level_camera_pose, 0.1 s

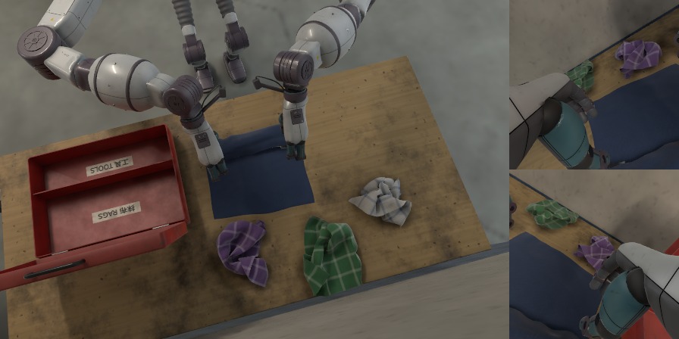R -151 1091 368, 7 100 2, 26 0 -97, 51, tips 22 22 153, 29 93 155, 5 93 154. L 64 1091 422, -7 100 -2, -25 0 97, 62, tips 21 -17 153, 30 -99 155, 6 -99 154. Base. Camera 2020, -3 96 29, 100 4 0
R462773342507600502526500403051t500500500i500500500m500500500 L516773356493600498475500597062t500500500i500500500m500500500 B500500500

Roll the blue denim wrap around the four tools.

R464775337505600501524499403043t500504500i500495500m500496500 L517775349495600498476501597044t500489500i500507500m500507500
